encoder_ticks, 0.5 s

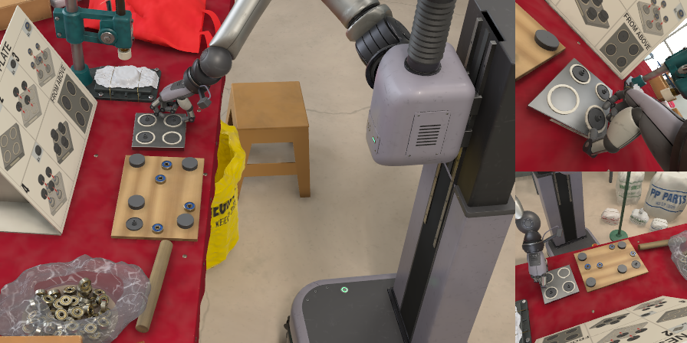R joints 133 51 13 112 49 36 -76, 504 -288 12, 0 4 -100, 93 -37 -1, 26, tips 13 13 91, 13 66 91, 5 36 62, -8 34 55. Torso joints 666. Base. Camera 586 1229 1322, -13 -71 -70, -99 14 4
3563,2623,2191,3317,2601,2452,1179,26,13,13,91,13,66,91,5,36,62,-8,34,55,666,0,0,2048

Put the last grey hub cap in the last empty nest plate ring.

3640,2588,2171,3337,2697,2452,1128,25,13,13,91,13,67,91,5,36,62,-8,34,55,666,0,0,2048
